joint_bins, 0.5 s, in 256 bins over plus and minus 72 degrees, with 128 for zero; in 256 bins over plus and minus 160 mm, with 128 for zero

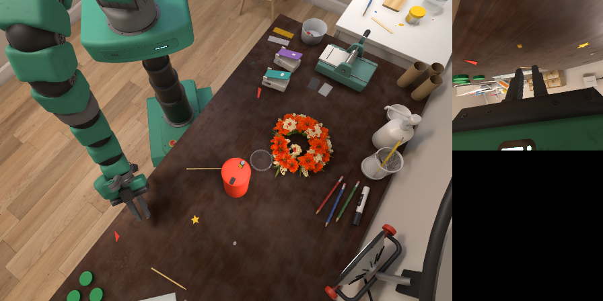R joints 20 20 -7 29 -27 -17 11, 680 -69 55, 76 18 -62, -23 97 1, 17. Torso joints 359. Camera 815 201 832, -36 3 -93, 18 98 -4

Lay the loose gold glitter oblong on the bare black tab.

128 128 128 128 129 128 128 39 128
